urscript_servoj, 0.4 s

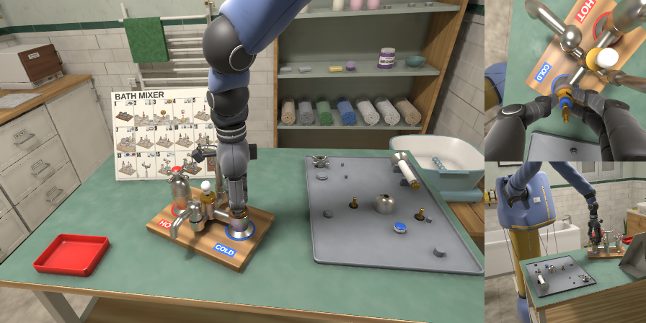R joints 122 10 -139 110 -42 17 -156, 706 -23 114, 1 0 -100, 93 -36 1, 20, tips 0 -22 176, 15 20 178, -15 21 178. Torso joints 705. Base. Camera 227 146 552, 78 -31 -54, -40 -91 -6
servoj([2.1368, 0.1764, -2.4210, 1.9209, -0.7245, 0.2897, -2.7178])
rq_move(221)
set_thumb([0.000, -0.022, 0.176])
set_index([0.015, 0.020, 0.178])
set_middle([-0.015, 0.021, 0.178])
set_torso([0.705])
set_base([0.000, 0.000, 0.0000])

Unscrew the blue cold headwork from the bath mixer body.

servoj([2.0830, 0.2311, -2.3334, 1.9115, -0.8297, 0.2658, -2.4451])
rq_move(202)
set_thumb([0.000, -0.029, 0.176])
set_index([0.015, 0.027, 0.178])
set_middle([-0.015, 0.027, 0.178])
set_base([0.000, 0.000, 0.0001])
